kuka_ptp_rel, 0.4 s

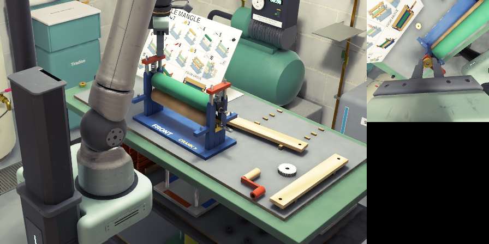R joints 6 18 44 100 -13 67 82, 448 240 239, 0 1 -100, -64 -77 -1, 23. Torso joints 526. Base. Camera -645 -963 904, 62 61 -50, 71 -70 2

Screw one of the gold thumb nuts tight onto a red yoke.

PTP_REL {A1 -3.20, A2 -1.00, A3 -4.28, A4 0.11, A5 1.69, A6 -0.48, A7 17.91}
GRIP(0.2)
